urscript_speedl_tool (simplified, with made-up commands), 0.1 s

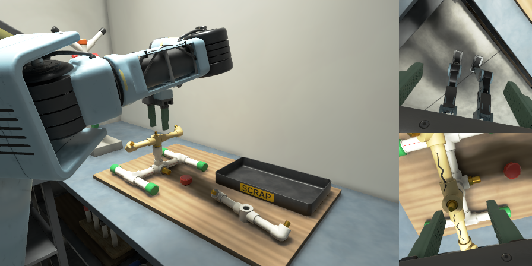R -145 239 883, 0 100 -1, 72 0 -70, 57. L -518 183 754, 0 100 0, 99 0 -17, 110. Base. Camera 1235, -1 30 96, 100 4 0

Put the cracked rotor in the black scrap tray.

right: speedl(in_tool([-0.009, -0.056, 0.000, 0.04, -0.06, 0.10]), a=5)
right: rq_move(123)
left: speedl(in_tool([0.000, 0.000, 0.000, 0.00, 0.00, 0.00]), a=5)
left: rq_move(0)
set_base([0.000, 0.000, 0.00])
